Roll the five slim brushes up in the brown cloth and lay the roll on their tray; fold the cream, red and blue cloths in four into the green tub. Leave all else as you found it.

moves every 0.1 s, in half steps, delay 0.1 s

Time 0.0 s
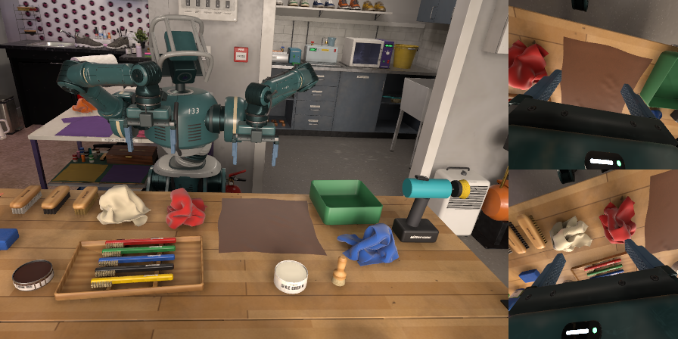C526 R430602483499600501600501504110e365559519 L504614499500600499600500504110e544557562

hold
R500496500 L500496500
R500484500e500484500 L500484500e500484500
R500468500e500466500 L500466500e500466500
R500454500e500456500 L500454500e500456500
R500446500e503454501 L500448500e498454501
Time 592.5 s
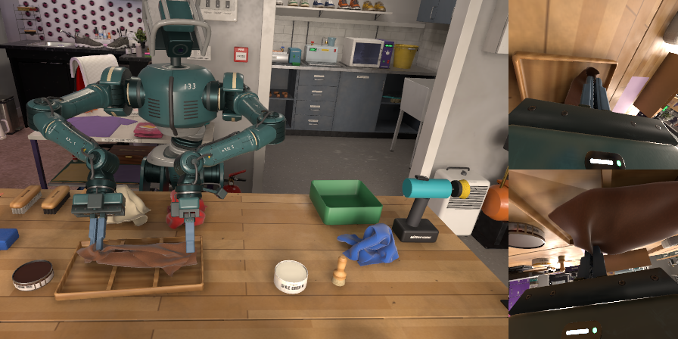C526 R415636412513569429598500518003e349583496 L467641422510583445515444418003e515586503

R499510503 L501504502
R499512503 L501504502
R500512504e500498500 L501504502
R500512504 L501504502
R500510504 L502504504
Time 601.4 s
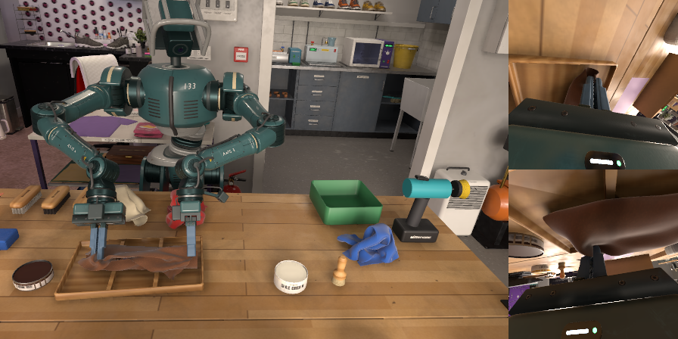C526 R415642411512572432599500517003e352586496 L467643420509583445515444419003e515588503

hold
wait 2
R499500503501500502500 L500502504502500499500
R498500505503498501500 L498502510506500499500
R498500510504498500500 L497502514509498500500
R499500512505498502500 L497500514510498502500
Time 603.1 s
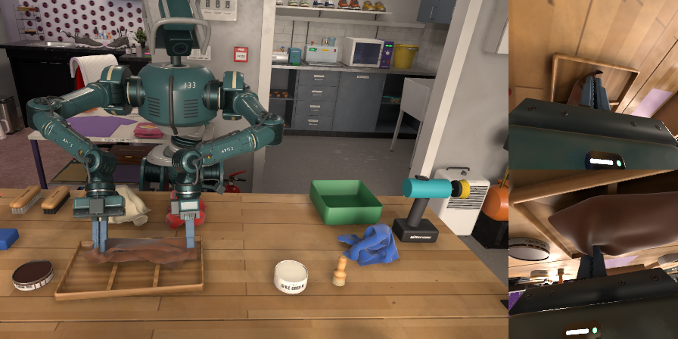C526 R414641418514580441597500524003e349583497 L465644431507594467521466408003e514587503

R499498503502498499500
hold
R500502500500500500500
L501502502
hold
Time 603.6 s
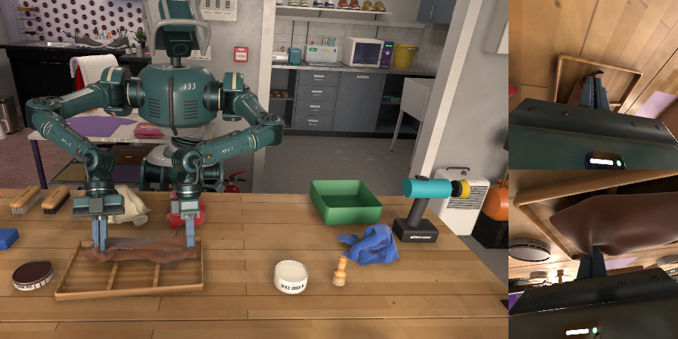C526 R414641419514581443597500524003e348583497 L465644432507595469522469408003e514588502

hold
L501502497502500499510
L502502495502500499519
L501502493500500500500
L500500491
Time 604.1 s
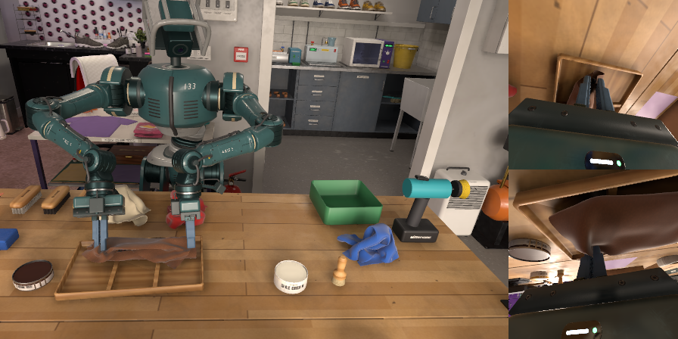C526 R414641419514581443597500524003e348583497 L465645432507595470522469407016e513588502

L501494493
L502486495
L505474496
L507468495e502480499
L508464494e501474497
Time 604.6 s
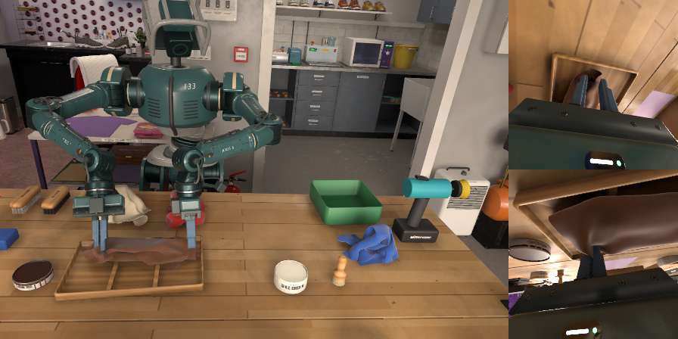C526 R414641419514581443597500524003e348583497 L466642430507595470522469408022e513587502

L508464494
L507470495
L504476498
L502488499
hold
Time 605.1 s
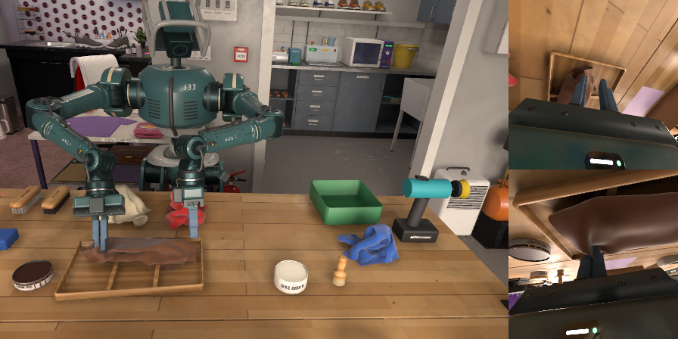C526 R414641419514581443597500524003e348583497 L468634429507595470522469408022e513582502

L500500500
hold
hold
L498500496499492503500
L498502495500486504503
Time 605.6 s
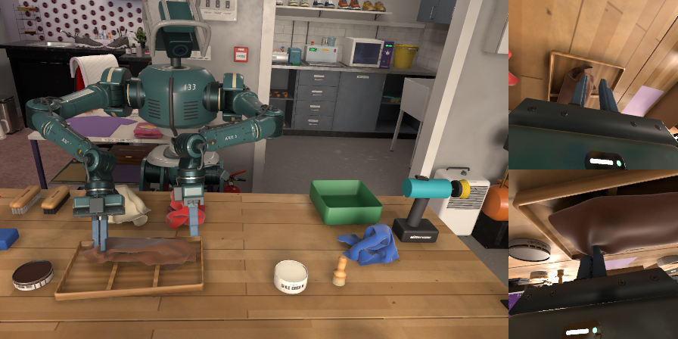C526 R414641419514581443597500524003e348583497 L468633429507595470522469408022e513581502

L495504493500482504500
L495504493498480505500
L494504492497478508500
L494504492498476510500
L493504490500472509500
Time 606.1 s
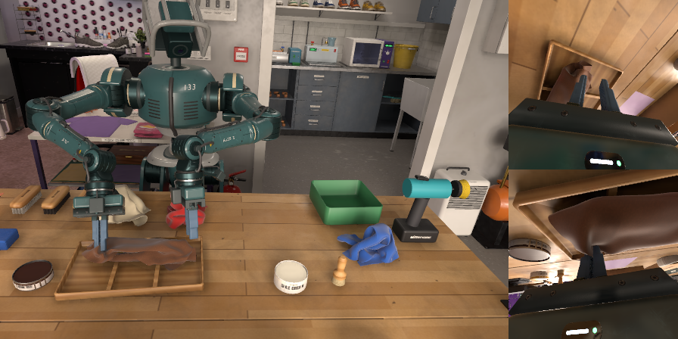C526 R414641419514581443597500524003e348583497 L466633427507595470540469413025e511582501

L492504491500470509503
L492506491498470510500
L493506490496470511500
L493506488498468510500
L493504488498466510503
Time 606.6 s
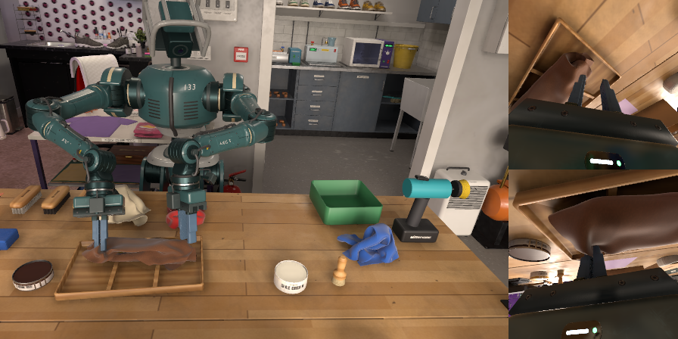C526 R414641419514581443597500524003e348583497 L465635425507595470565473429028e507584500

L491504489498466510500
L493506488497466512500
L493506488497466512500e486500497
L491506489499466512500
L491506489498466510500
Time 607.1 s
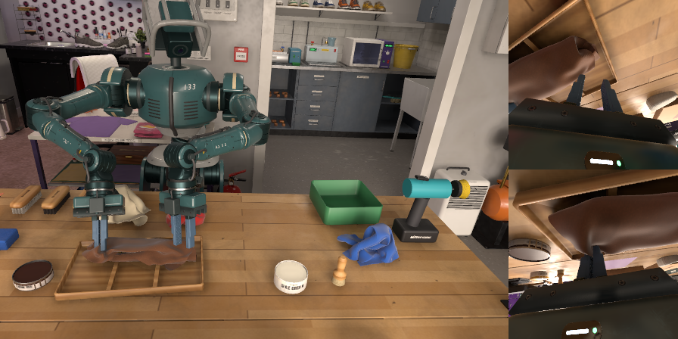C526 R414641419514581443597500524003e348583497 L462636421506595470587480454031e503585499

L493508488498466510504
L493504488498468510500
L491504489498470510503
L493504490498470510500
L493506490498472510500
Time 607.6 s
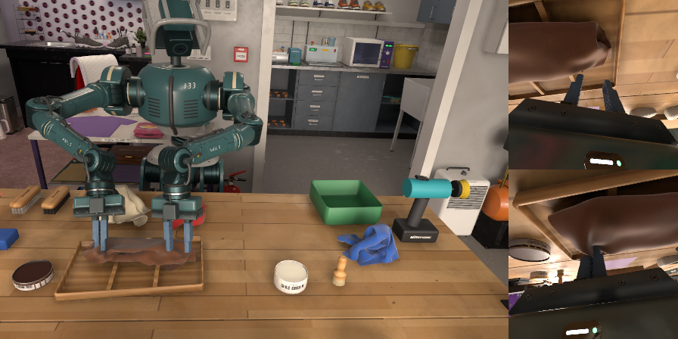C526 R414641419514581443597500524003e348583497 L460638418506595470598489484036e496586498

L494504492497474508500
L494504492497476508500
L494502492499480507500
L495502493499482507504
L496502495498484505500
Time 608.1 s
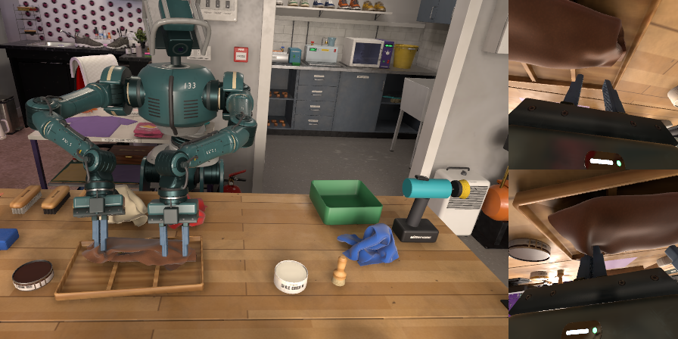C526 R414641419514581443597500524003e348583497 L458639416506595470600497508036e492587498

L496502495499486503500
hold
hold
L502500499
hold
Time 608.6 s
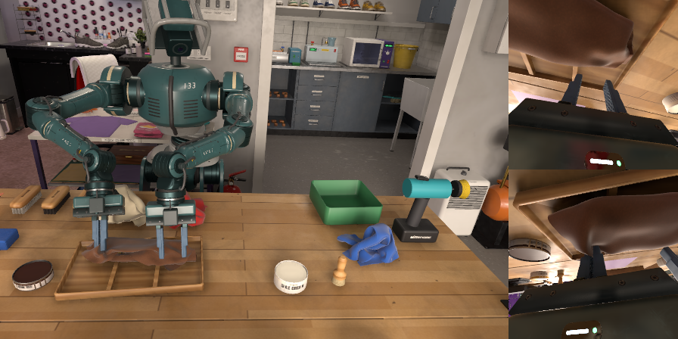C526 R414641419514581443597500524003e348583497 L457639415506595470598499518040e490588498

L500502500
L498510501
L498518501500500500497
L498524501
L497526499
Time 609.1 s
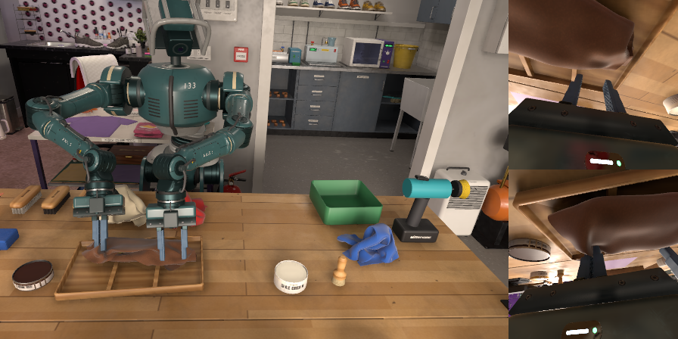C526 R414641419514581443597500524003e348583497 L458641415506595470598499517037e490589498

L497524499
L498520501
L498512501
L500504500
hold
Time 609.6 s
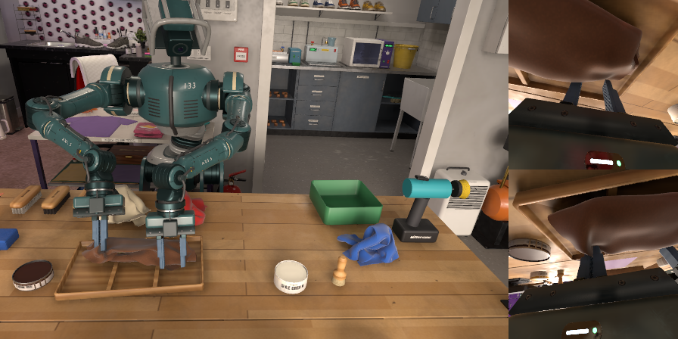C526 R414641419514581443597500524003e348583497 L457647415506595470598499517037e488591498

hold
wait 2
L501504502
L499510503
L499512503
L499510503
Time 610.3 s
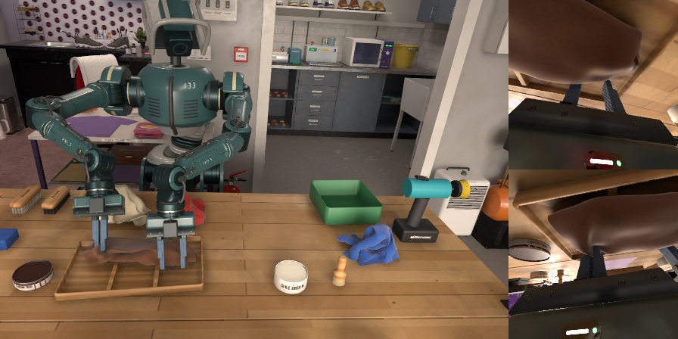C526 R414641419514581443597500524003e348583497 L457648415506595470598499517037e489592498

L499510503
L499510503
L499512503
L499510503
L500500500
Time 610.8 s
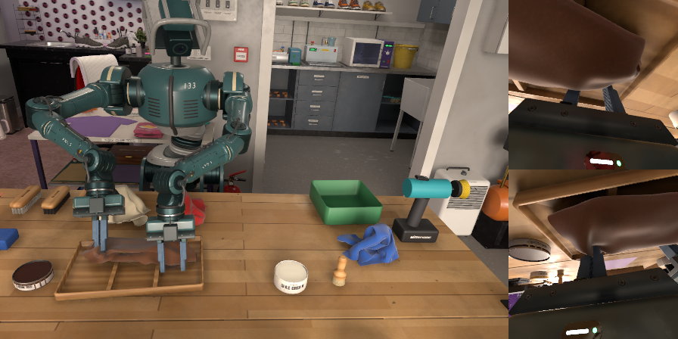C526 R414641419514581443597500524003e348583497 L457650416506595470598499517037e489593498

hold
hold
hold
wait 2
L496500502500500500490
L496500500500500500490
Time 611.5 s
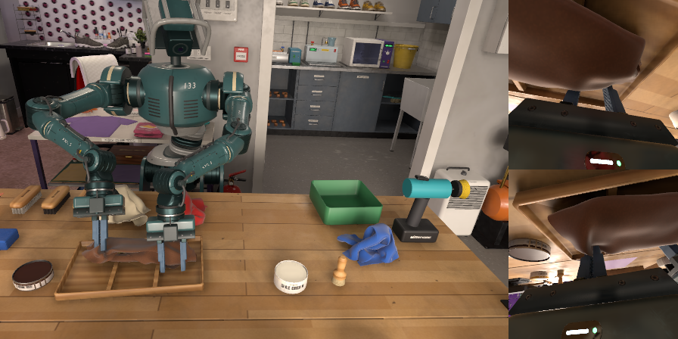C526 R414641419514581443597500524003e348583497 L457650416506595470598499517037e489593498

L497500499500500500490
L500498500500500500490
L500498500500500500490
L500500500500500500491
L500500500500500500492
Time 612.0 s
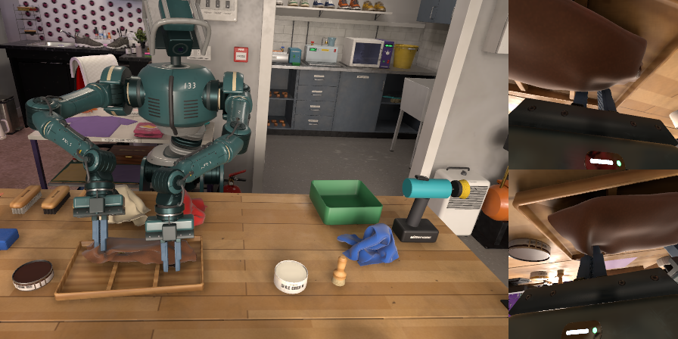C526 R414641419514581443597500524003e348583497 L456650416506595470598499517017e488593498

L500500500500500500495
hold
hold
hold
hold
hold
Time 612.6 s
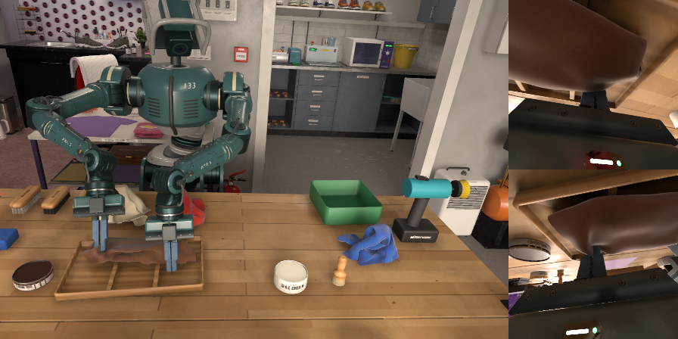C526 R414641419514581443597500524003e348583497 L456650416506595470598499517001e488593498

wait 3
L503498497496498502500
L504494494494496501500
L506492493493494499500
L507488490490492498500
L508488488488492499500
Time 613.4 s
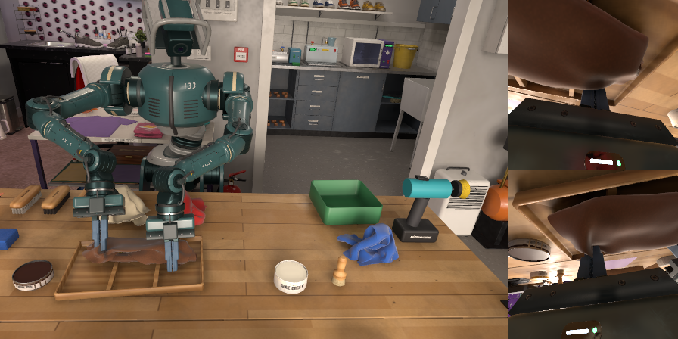C526 R414641419514581443597500524003e348583497 L457649415507594467598500520001e490593498

L510488487488492499500
L509490490490492498500
L509492490490494498500
L508494488492494497500
L511494486493494499500
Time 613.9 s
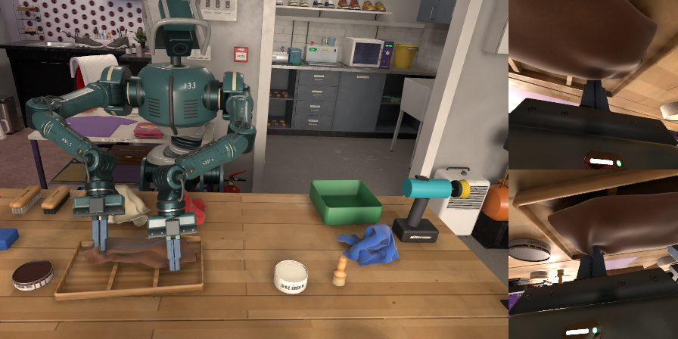C526 R414641419514581443597500524003e348583497 L459646412511590458596501527001e493593498

L512496488493494499500
L512496488492494497500
L511496486492494497500
L511496486495496498500
L514496487495496498500
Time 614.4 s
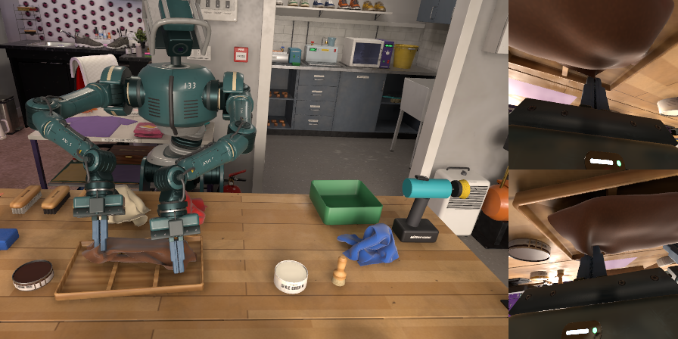C526 R414641419514581443597500524003e348583497 L462645408516587452595501532001e492593498

L512498488493494499500
L512498488495496498500
L511498491495496498500
L508498492495496498500
L507500495
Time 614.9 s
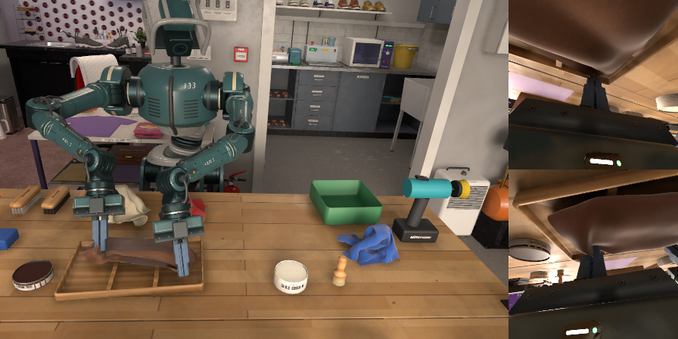C526 R414641419514581443597500524003e348583497 L466644405519584449593501536001e492593498

L503500497
hold
hold
hold
hold
hold
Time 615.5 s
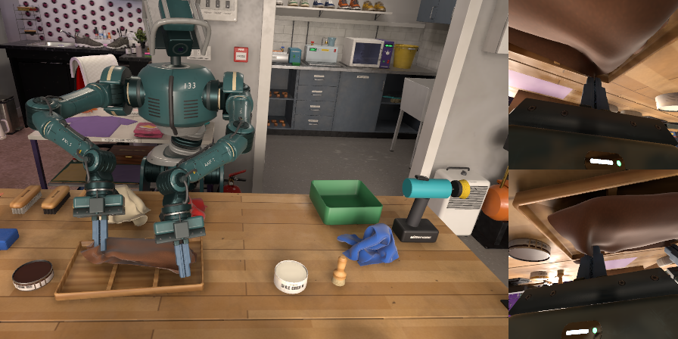C526 R414641419514581443597500524003e348583497 L466644404520583448593501537001e491593498

L502504504502504499500
L505510507504508500500
L507514510506510504500
L507516510506510504500
L504514509507508501500
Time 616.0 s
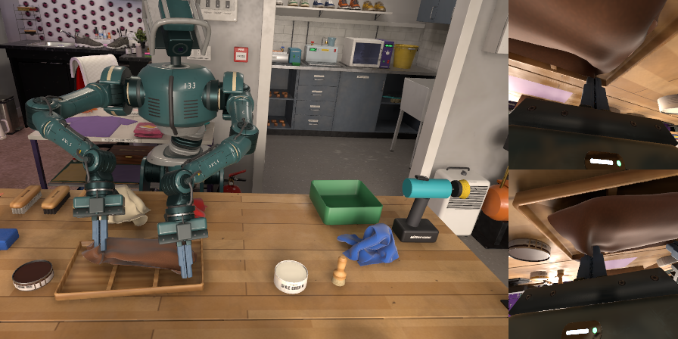C526 R414641419514581443597500524003e348583497 L467646406516585450595501531001e494593499

L503510507505506502509
L502504504503504501500
hold
hold
hold
hold
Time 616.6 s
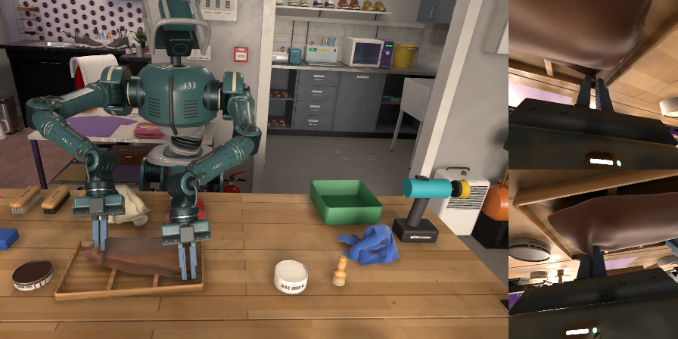C526 R414641419514581443597500524003e348583497 L468648407513587452596500527010e497594499

hold
hold
hold
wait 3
L500502500500500500510
hold
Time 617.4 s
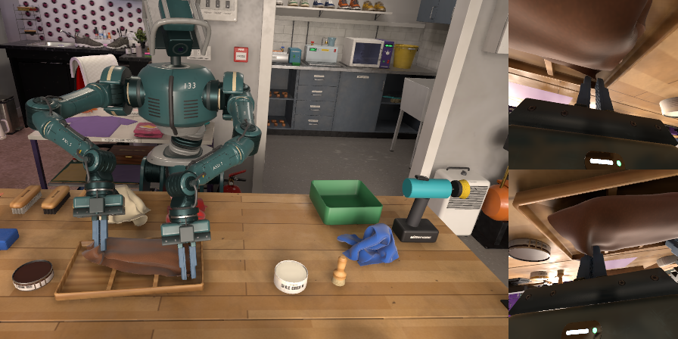C526 R414641419514581443597500524003e348583497 L468648407514587452596500528010e497594499

hold
hold
hold
hold
L500490504503508501500
L500480509504518500505
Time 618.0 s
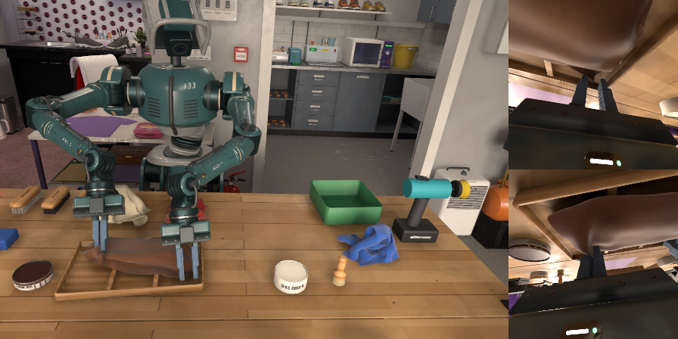C526 R414641419514581443597500524003e348583497 L468648407513587452596500527020e496595499

L502470510504524500500
L503468512507526501500
L501468513509528500500e526480504
L499470513509532500505e523480503
L500476515507532501500
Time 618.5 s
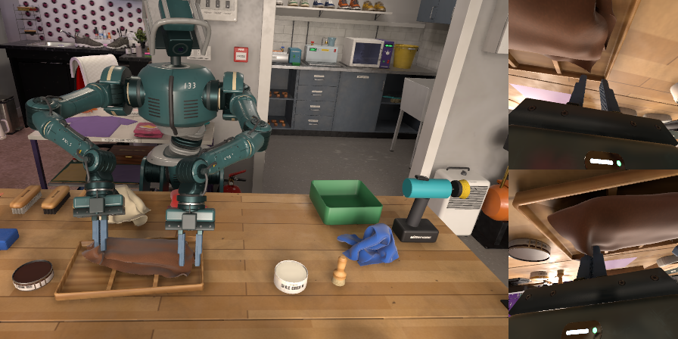C526 R414641419514581443597500524003e348583497 L468641410503589455600500506025e504591500

L502484514507530501500
L499490513508528499500
L499494513507528497505
L500498515507530497500
L500500515507530495500
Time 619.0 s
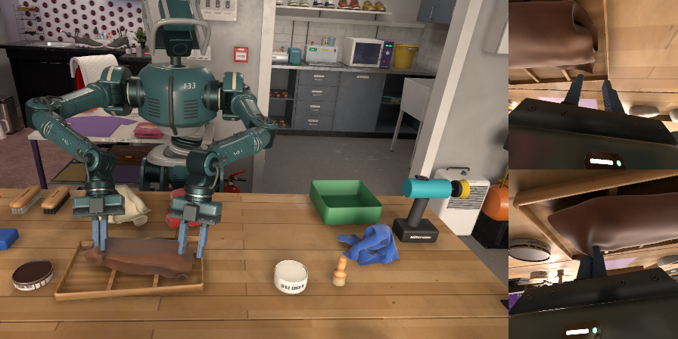C526 R414641419514581443597500524003e348583497 L468637414491592462597500477035e508589501

L497500514505532491500
L496498517504532489504
L496498517504532489500
L498498516505532487500
L498500516505534487500
